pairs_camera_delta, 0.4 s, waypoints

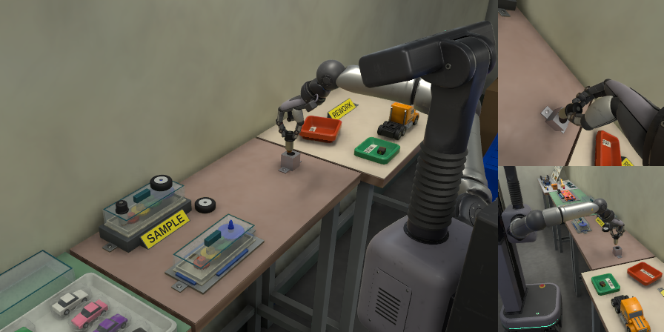R 104 -84 1392, -2 87 48, -81 -30 51, 16, tips 13 24 104, 20 52 106, 5 53 105, -9 36 47. Base. Camera 712, 1 -87 -49

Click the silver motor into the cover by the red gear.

position x=-47 y=+30 z=-92 rotation rx=+0.0 ry=+0.0 rz=-0.1 grip=-15 thumb thumb_x=+2 thumb_y=+19 thumb_z=-6 index index_x=-1 index_y=-10 index_z=-4 middle middle_x=+0 middle_y=-8 middle_z=-4 ring ring_x=+0 ring_y=+0 ring_z=+0 | base forward=+0 left=+0 turn_left=+0.0
